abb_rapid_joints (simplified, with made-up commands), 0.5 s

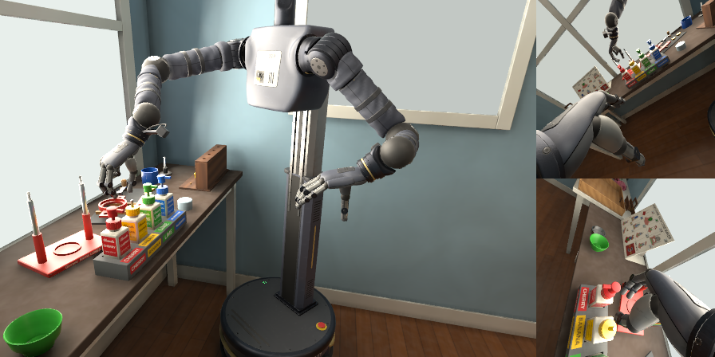R joints 79 13 -106 75 -134 53 -107, 632 3 1001, 0 -1 -100, 98 18 0, 33, tips 14 23 124, 24 71 125, 6 71 124, -10 41 59, -22 40 53. L joints -36 33 46 109 97 -81 -73, 291 433 1014, 18 -20 -96, -65 72 -26, 96, tips 15 12 123, 21 -106 124, 4 -106 125, -13 -107 122, -28 -104 102. Torso joints 874. Base. Camera 904 925 1362, -62 -71 -33, -76 65 4
T_ROB_R: MoveAbsJ [79.0,13.4,-105.8,75.2,-134.2,53.1,-107.0], v10, fine, tool0;
T_ROB_R: g_MoveTo 33.0;
T_ROB_R: Set_thumb [13.9,22.6,123.9];
T_ROB_R: Set_index [23.9,70.6,124.8];
T_ROB_R: Set_middle [5.7,70.6,124.3];
T_ROB_R: Set_ring [-9.7,41.1,58.7];
T_ROB_R: Set_little [-21.7,40.5,52.7];
T_ROB_L: MoveAbsJ [-36.0,32.7,46.2,108.9,96.7,-80.5,-72.5], v10, fine, tool0;
T_ROB_L: g_MoveTo 96.0;
T_ROB_L: Set_thumb [15.0,12.0,123.1];
T_ROB_L: Set_index [21.1,-105.7,124.2];
T_ROB_L: Set_middle [4.0,-106.2,125.3];
T_ROB_L: Set_ring [-12.5,-106.9,121.5];
T_ROB_L: Set_little [-28.1,-104.4,102.2];
Set_torso [874.1];
Set_base [0.0,0.0,0.0];

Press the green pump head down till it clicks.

T_ROB_R: MoveAbsJ [81.1,34.9,-110.1,104.8,-142.5,49.1,-109.3], v300, fine, tool0;
T_ROB_R: g_MoveTo 35.9;
T_ROB_R: Set_thumb [14.9,21.0,123.9];
T_ROB_R: Set_index [24.0,72.6,125.8];
T_ROB_R: Set_middle [6.7,72.6,125.3];
T_ROB_R: Set_ring [-9.8,41.0,63.5];
T_ROB_R: Set_little [-20.9,39.5,57.3];
T_ROB_L: MoveAbsJ [-35.9,32.8,46.0,108.7,96.6,-80.5,-72.5], v10, fine, tool0;
